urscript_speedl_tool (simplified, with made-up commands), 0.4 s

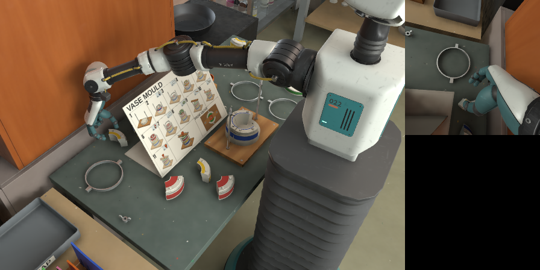R -338 1031 1007, 44 90 4, -78 41 -48, 46, tips 15 17 124, 24 78 126, 6 78 125, -10 40 66, -21 39 60. Base. Camera 1148, 0 72 69, 100 0 0

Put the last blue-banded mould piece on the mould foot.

speedl(in_tool([-0.099, -0.098, 0.072, 0.13, 0.06, 0.34]), a=5)
rq_move(133)
set_thumb([0.000, 0.000, 0.000])
set_index([0.000, 0.000, 0.000])
set_middle([0.000, 0.000, 0.000])
set_ring([0.000, 0.000, 0.000])
set_little([0.000, 0.000, 0.000])
set_base([0.000, 0.000, 0.000])
